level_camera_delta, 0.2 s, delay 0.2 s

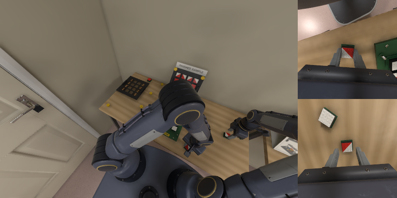R 526 679 228, 0 100 0, -47 0 -88, 46. L 246 705 151, 0 100 0, -62 0 78, 31. Base. Camera 1546, 0 80 60, 100 0 0

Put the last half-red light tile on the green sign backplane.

L498480505500499500497 B500500500
